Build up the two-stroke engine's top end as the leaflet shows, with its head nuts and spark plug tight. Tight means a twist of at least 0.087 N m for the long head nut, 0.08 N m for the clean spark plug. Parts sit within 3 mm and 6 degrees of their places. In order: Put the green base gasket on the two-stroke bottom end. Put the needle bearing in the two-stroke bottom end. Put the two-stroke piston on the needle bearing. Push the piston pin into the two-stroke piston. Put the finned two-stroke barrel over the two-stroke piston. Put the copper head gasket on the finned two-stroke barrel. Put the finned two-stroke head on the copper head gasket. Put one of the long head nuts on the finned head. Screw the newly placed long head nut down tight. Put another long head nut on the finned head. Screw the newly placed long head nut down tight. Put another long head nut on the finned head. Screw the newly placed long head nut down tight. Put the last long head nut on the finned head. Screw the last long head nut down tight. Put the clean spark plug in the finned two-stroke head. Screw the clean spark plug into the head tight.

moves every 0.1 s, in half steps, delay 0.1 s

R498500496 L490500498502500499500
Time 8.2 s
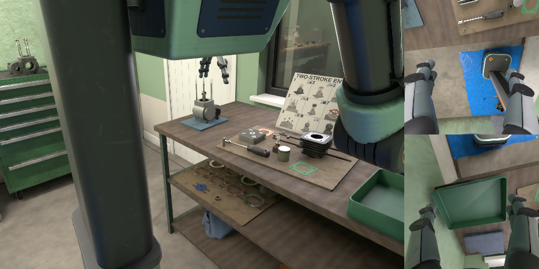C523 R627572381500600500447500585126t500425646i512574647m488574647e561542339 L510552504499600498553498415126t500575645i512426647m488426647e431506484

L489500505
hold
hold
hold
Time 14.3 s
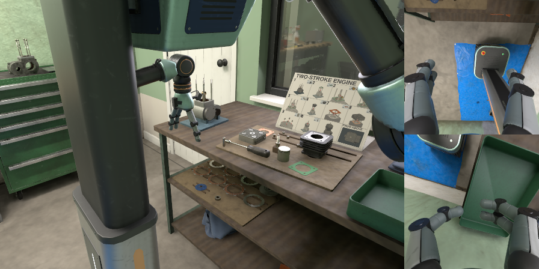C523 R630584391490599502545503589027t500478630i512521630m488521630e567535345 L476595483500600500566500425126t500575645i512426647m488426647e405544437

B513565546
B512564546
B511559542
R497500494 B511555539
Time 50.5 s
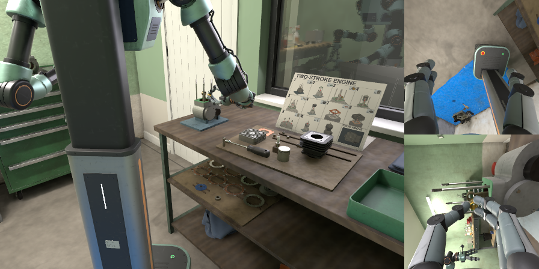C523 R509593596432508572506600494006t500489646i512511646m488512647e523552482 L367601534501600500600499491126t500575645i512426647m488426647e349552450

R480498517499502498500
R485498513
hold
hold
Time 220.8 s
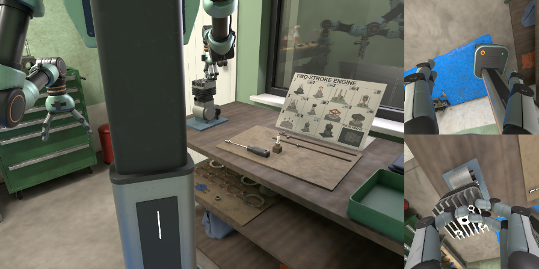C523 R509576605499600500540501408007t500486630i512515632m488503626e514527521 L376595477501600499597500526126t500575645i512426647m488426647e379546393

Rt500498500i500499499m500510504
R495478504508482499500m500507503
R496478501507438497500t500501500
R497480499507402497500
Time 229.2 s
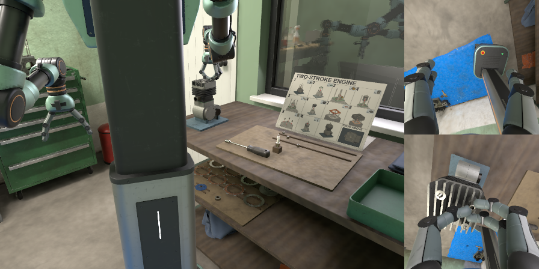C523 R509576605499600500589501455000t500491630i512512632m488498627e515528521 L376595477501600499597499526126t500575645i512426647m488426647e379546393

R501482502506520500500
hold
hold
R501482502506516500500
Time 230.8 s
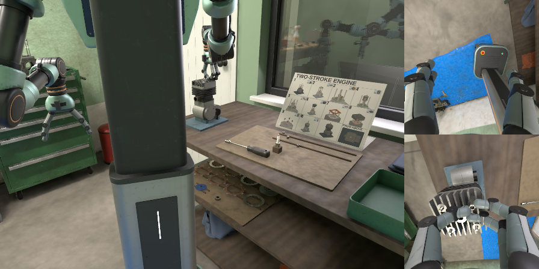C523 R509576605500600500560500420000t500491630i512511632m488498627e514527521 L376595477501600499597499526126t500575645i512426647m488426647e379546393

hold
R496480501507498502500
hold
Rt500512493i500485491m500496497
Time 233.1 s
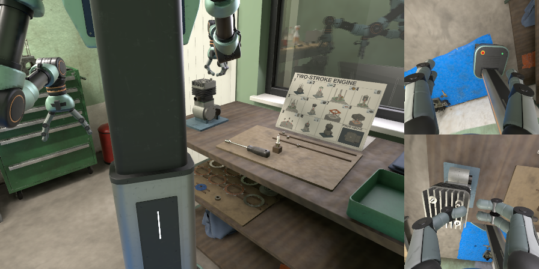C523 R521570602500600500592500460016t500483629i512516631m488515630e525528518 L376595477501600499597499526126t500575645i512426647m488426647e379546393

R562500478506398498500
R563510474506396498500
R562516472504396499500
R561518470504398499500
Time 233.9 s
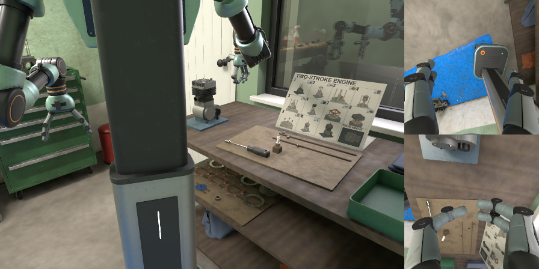C523 R549580590500600500547500588016t500483629i512516631m488515630e549529504 L376595477501600499597499526126t500575645i512426647m488426647e379546393

R560522460504396499500
R563522457504396499500
R563524452504398499500
R562526450504402499500
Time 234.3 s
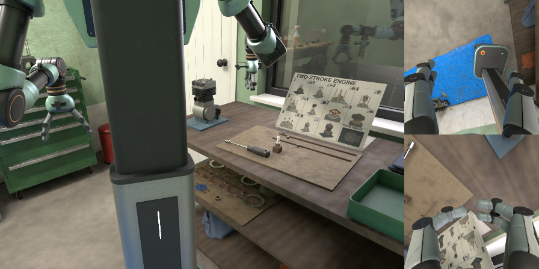C523 R563587582500600500474500597016t500483629i512516631m488515630e560526495 L376595477501600499597499526126t500575645i512426647m488426647e379546393

R557524452503412497500
R550520457501426497500
R535510467502448499500
R522504479504468499500
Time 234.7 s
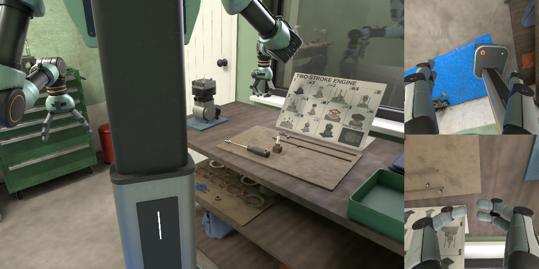C523 R574593573500600500424500565016t500483629i512516631m488515630e568522488 L376594477501600499597499526126t500575645i512426647m488426647e378546393

R512498487504484499500 L487504494
hold
hold
hold
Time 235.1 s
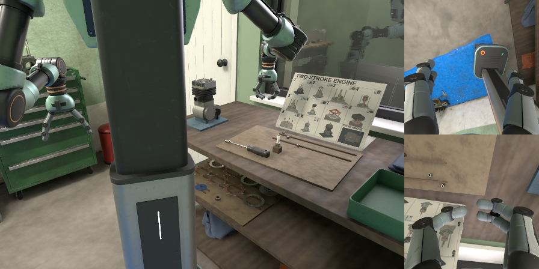C523 R576594571500600500418500557016t500483629i512516631m488515630e569521487 L376595477501600499597500526126t500575645i512426647m488426647e379546393

B503501495
B510505482
B520510464
B530514448
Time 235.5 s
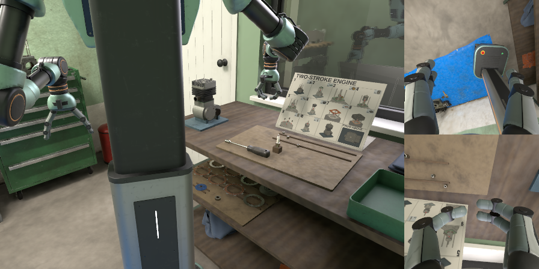C523 R579594569500600501420499560016t500483629i512516631m488515630e569521486 L376594481500600500597500523126t500575645i512426647m488426647e377546396

B536516440
R506498495501502497500 B537517437
B533515442
B527512452
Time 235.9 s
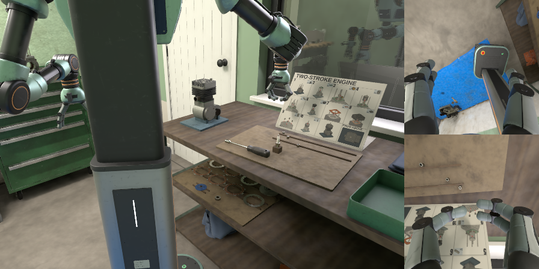C523 R592594558501600500433501574016t500483629i512516631m488515630e567521477 L376595512501600499600499503126t500575645i512426647m488426647e363546428

B516507470
R512496482 L496500488
hold
hold
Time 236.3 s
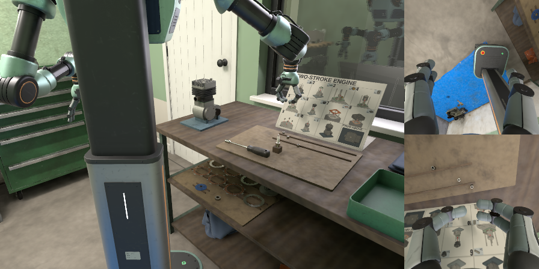C523 R597594554500600500437500577016t500483629i512516631m488515630e568520473 L378595518500600499600500498126t500575645i512426647m488426647e362546435

hold
R504496492 L490506500
hold
L492504499
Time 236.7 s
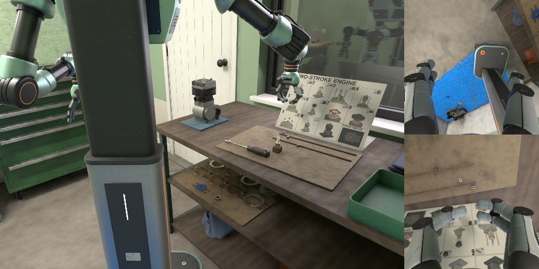C523 R597594553500600500437500577016t500483629i512516631m488515630e568520473 L379595518500600500600500498126t500575645i512426647m488426647e363547435

R504496489
hold
hold
L492504496
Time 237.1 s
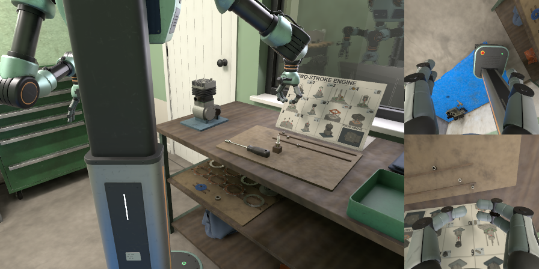C523 R597594553500600500437500577016t500483629i512516631m488515630e568520473 L379594518500600500600500498126t500575645i512426647m488426647e363547435

R504500489 L492508496
R504512489e474540552 L492520496e538542544
R504528489e474556552 L490534497e535560543
R503540490e473568553 L490548497e538570544
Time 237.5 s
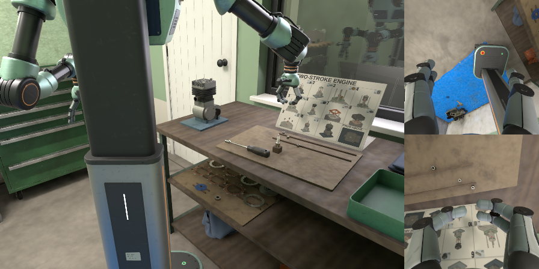C523 R597598553500600500437500578016t500483629i512516631m488515630e567524473 L379598518500600500600500498126t500575645i512426647m488426647e364550435

R503548490e470570556 L490556497e541568541
R503548490e468570554 L492558496e540568540
R504542489e473568553 L492550496e539568541
R504536489e476562551 L492544496e536568541
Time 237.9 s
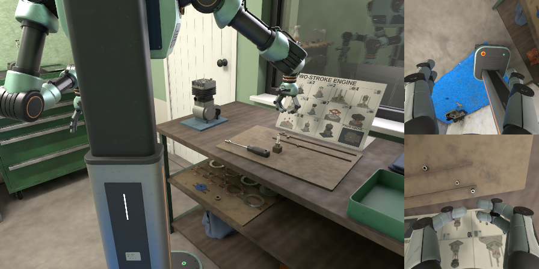C523 R597608553500600500437500578016t500483629i512516631m488515630e567534474 L379609518500600500600500498126t500575645i512426647m488426647e365560435

R504538489e474564552 L492546496e536566541
R503538490e474564552 L492546496e534566542
R503538490e476564551 L492546496e534566542
R504536492e475562549 L492542499e534566542
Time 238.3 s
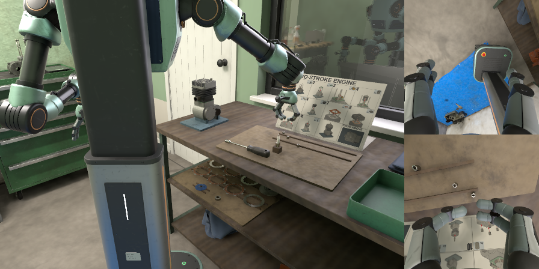C523 R597617553500600500437500578016t500483629i512516631m488515630e567543474 L379617518501600500600499498126t500575645i512426647m488426647e365569435

R503538490e475564549 L492546496e534566542
R503532490e478560547 L492540496e531566541
R503518490e481550545 L492528496e530560543
hold
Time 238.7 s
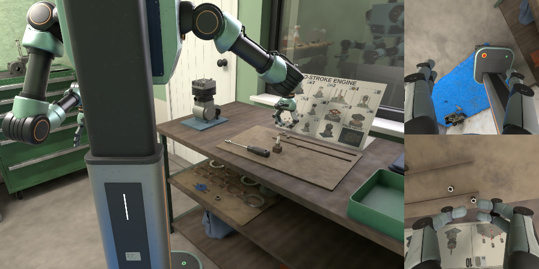C523 R597624553500600500437500578016t500483629i512516631m488515630e567551474 L379625518500600500600500498126t500575645i512426647m488426647e365577435

hold
hold
hold
hold
hold
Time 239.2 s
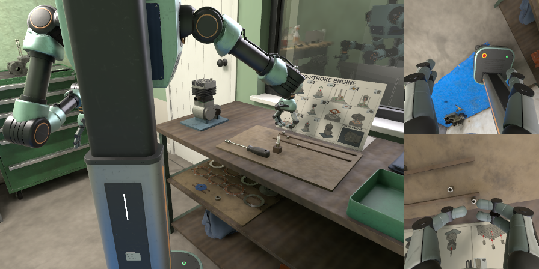C523 R597624553500600500437500578016t500483629i512516631m488515630e567551474 L379625518500600500600500498126t500575645i512426647m488426647e364578435

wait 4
R501512492502490499500
R501528494502480499500t500502499i500498499m500499500
R499532496502484499500t500501500i500499500m500501500
R500522493502494499500t500502499i500498499m500499499
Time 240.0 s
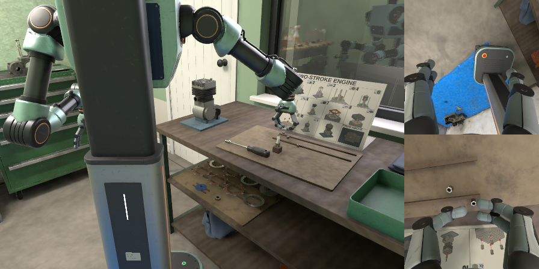C523 R596628553500600500430500571014t500484629i512515630m488515630e565554476 L379625518500600500600500498126t500575645i512426647m488426647e365578435

R501514492m500499500
R503508490
R503502490
Rt500499501i500500501
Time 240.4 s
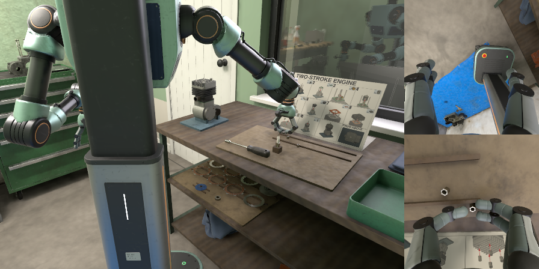C523 R596632553500600500429500570012t500485628i512514630m488515630e564555477 L379625518500600500600500498126t500575645i512426647m488426647e365578435

hold
Rt500503501i500497501m500496501
Rt500505500i500496500
Ri500495500m500495500
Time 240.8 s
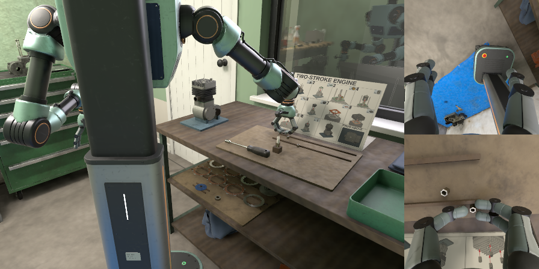C523 R596632553500600500429500570008t500487629i512512630m488512631e564555477 L379625518500600500600500498126t500575645i512426647m488426647e365578435

Rt500504500i500495500m500495500
Rt500503500i500496500m500495499
Rt500503500i500496500m500495500
Rt500499500i500501500m500499500
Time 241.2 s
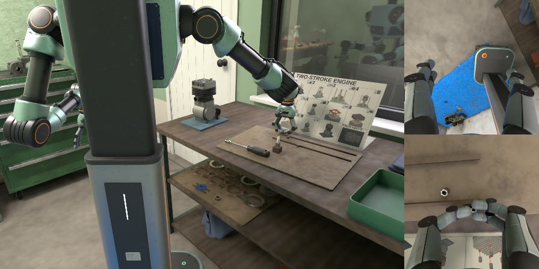C523 R596632553500600500429500570000t500491630i512507630m488507631e564555477 L379625518500600500600500498126t500575645i512426647m488426647e365578435

Rt500500499i500500499m500499499
hold
Rt500502499i500498500m500498499
hold
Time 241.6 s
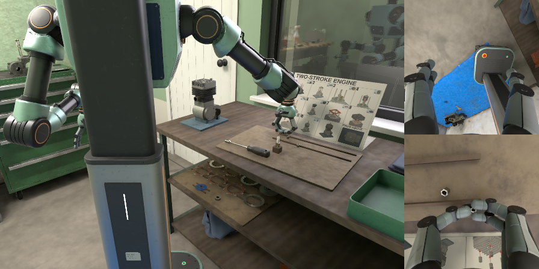C523 R596632553500600500429500570000t500491629i512507630m488507630e564555477 L379625518500600500600500498126t500575645i512426647m488426647e365578435

hold
R505496496
R509496498
R509496498
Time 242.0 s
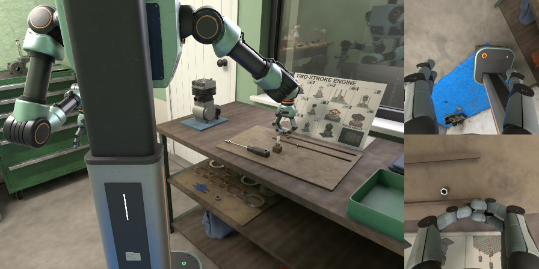C523 R597632554500600500429500570000t500491629i512507630m488506630e563556478 L379625518500600500600500498126t500575645i512426647m488426647e365578435

R508498497
R506498498
R508496497
R506496495
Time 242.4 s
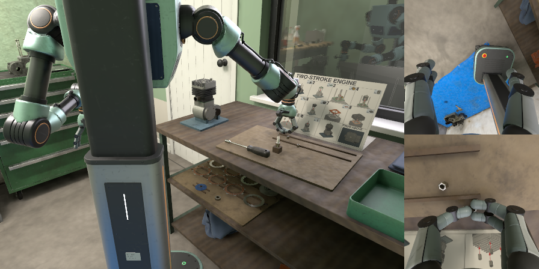C523 R598632555500600500429500570000t500491629i512507630m488506630e563556479 L379625518500600500600500498126t500575645i512426647m488426647e365578435

hold
hold
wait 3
R504498489
hold
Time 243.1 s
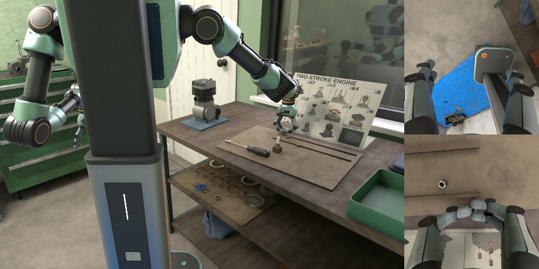C523 R598632556500600500429500570000t500491629i512507630m488506630e563556480 L379625518500600500600500498126t500575645i512426647m488426647e365578435

hold
hold
Rm500500499
Rt500498500i500503500m500504500
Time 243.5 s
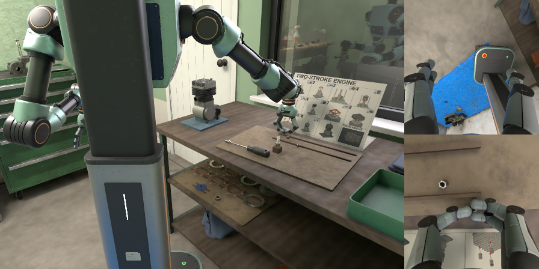C523 R598632555500600500429500570000t500491629i512507630m488506630e563556480 L379625518500600500600500498126t500575645i512426647m488426647e365578435

Rt500495500i500506500m500507500
Rt500494501i500507500m500508501
Ri500506501m500506501
Ri500503500
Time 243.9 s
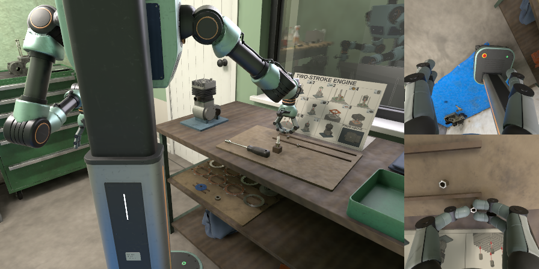C523 R599632555500600500429500570009t500486629i512512630m488512630e563556480 L379625518500600500600500498126t500575645i512426647m488426647e365578435

Rm500501500
Rt500499500
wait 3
R501498492
R501500492
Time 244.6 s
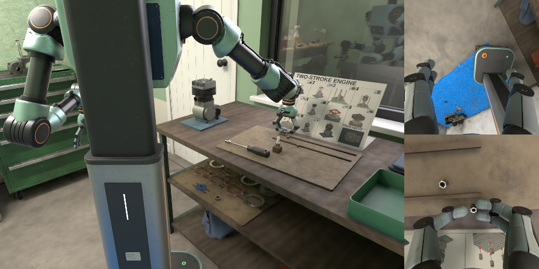C523 R599632555500600500429500570013t500485630i512514630m488514631e562556480 L379625518500600500600500498126t500575645i512426647m488426647e365578435

R501500492
R501500492
hold
hold
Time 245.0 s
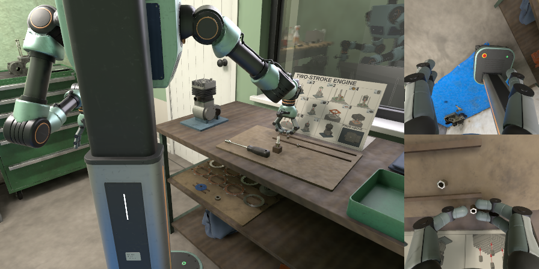C523 R599633556500600500429500570013t500485630i512514630m488514631e562556481 L379625518500600500600500498126t500575645i512426647m488426647e365578435

Rt500504500i500496500m500496500
Rt500505500i500495500m500495500
R503496490t500505500m500495500
Rt500504500i500495500m500495500
Rt500504500i500495500m500495500
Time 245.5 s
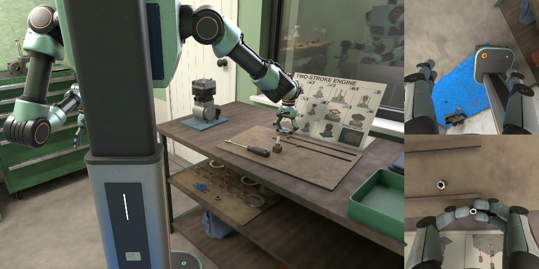C523 R599633555500600500429500570003t500490630i512510630m488510631e562556481 L379625518500600500600500498126t500575645i512426647m488426647e365578435

Rt500504500i500495500m500495500
Rt500500499i500500499m500500499
Rt500500498i500500499m500500499
hold
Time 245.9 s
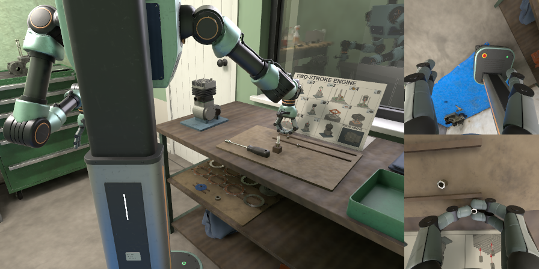C523 R599633555500600500429500570000t500491630i512507631m488507631e562556481 L379625518500600500600500498126t500575645i512426647m488426647e365578435

Rt500503499i500498499m500497499
hold
Rt500502500
Rt500502499
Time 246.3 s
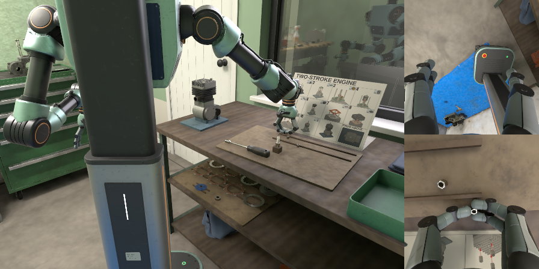C523 R599633555500600500429500570000t500491629i512507630m488507630e562556481 L379625518500600500600500498126t500575645i512426647m488426647e365578435

R501494492
R501486492
R503478490
R503472490
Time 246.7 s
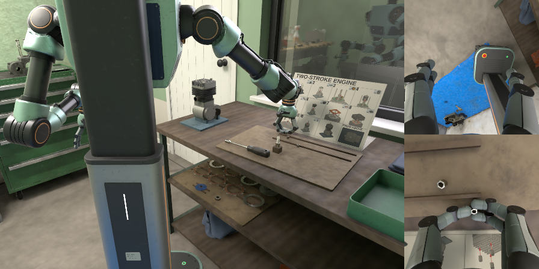C523 R598633556500600500429500570000t500491629i512507630m488506630e562556480 L379625518500600500600500498126t500575645i512426647m488426647e365578435

R503470490
R503474490
R504480489
R504488489
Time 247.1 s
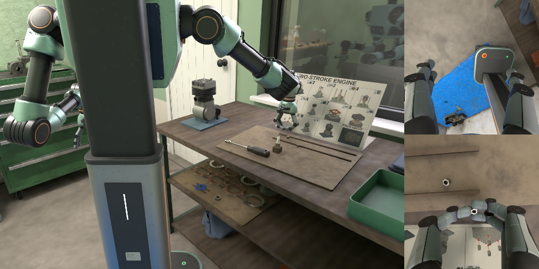C523 R598628556500600500429500570000t500492629i512507630m488506630e564554479 L379625518500600500600500498126t500575645i512426647m488426647e365578435

hold
R501496492
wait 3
R503492490 L492500496
R503482490e476498551 L492490496e532508539
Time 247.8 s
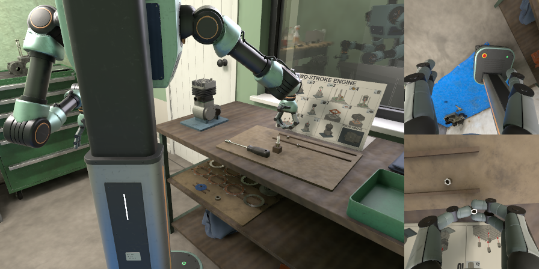C523 R599627555500600500429500570000t500492629i512507630m488506630e565553478 L379625518500600500600500498126t500575645i512426647m488426647e365578435

R503468490e476484551 L490476497e532492539
R503454490e476472551 L490462497e533482540
R503444490e479468549 L490452497e531480541
R503444490e479468549 L492454496e531480541
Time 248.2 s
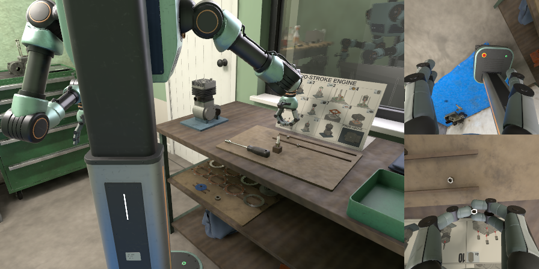C523 R598620555500600500429500570000t500492629i512507630m488506630e565545478 L379618518500600500600500498126t500575645i512426647m488426647e364571435

R504450489e477470550 L492458496e534480542
R504452489e476472551 L491460494e536482541
R504456489e476474554 L490464497e536482541
R503454490e476474554 L489464496e536482541
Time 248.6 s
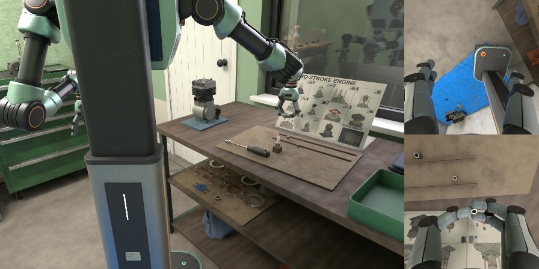C523 R599610555500600500429500570000t500492629i512507630m488506630e566536477 L379608518500600500600500498126t500575645i512426647m488426647e363561435

R503456490e474474555 L489464496e537482542
R504452489e476472554 L489460496e537482542
R504454489e476474554 L490464497e537484542
R504456489e474474555 L490464497e540484543
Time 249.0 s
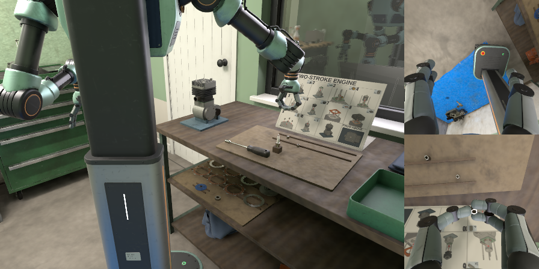C523 R598601555500600500429500570000t500492629i512507630m488506630e566527477 L379599518500600500600500498126t500575645i512426647m488426647e363552435

R503462490e471476557 L489472496e541482541
R503474490e469486559 L489484496e543490540
hold
L492502496
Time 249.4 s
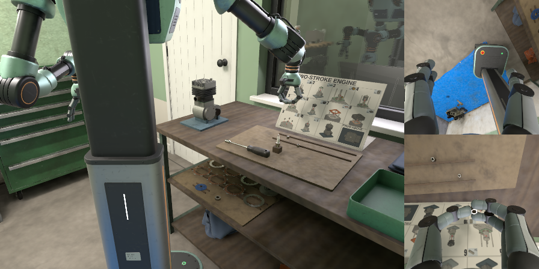C523 R599595555500600500429500570000t500492629i512507630m488506630e565521478 L379593518500600500600500498126t500575645i512426647m488426647e364546435

hold
hold
hold
R484488509503488498500
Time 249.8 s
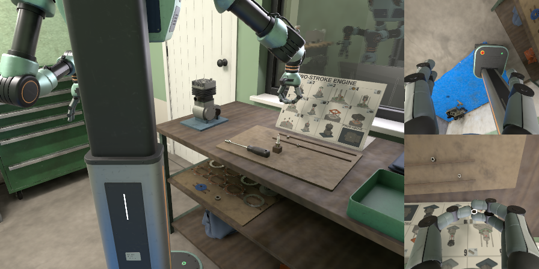C523 R599595556500600500429500570000t500492629i512507630m488506630e565522478 L379593518500600500600500498126t500575645i512426647m488426647e364546435

R465480529503474498500
R446472551500464497500
R432464566500454497500
R423460571503450498500
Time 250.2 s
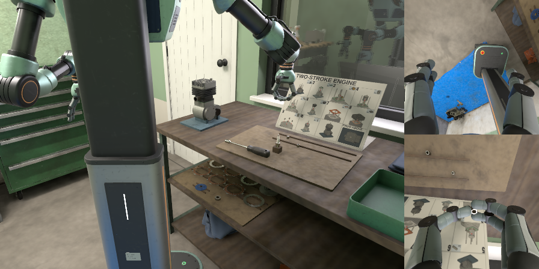C523 R590592565500600500415500553000t500492629i512507630m488506630e559526486 L379593518500600500600500498126t500575645i512426647m488426647e364546435

R422460569503448498500
R420460566503450498500
R414458565504448499500
R410456563506448498500
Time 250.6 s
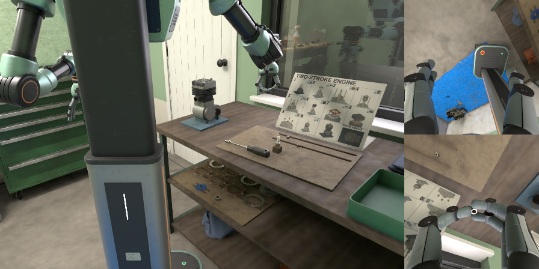C523 R573585579500600499402500518000t500492629i512507630m488506630e548530498 L379593518500600500600500498126t500575645i512426647m488426647e364546435

R406454561506448498500
R404454558506448498500
R401452555506448498500
R402452549506450498500
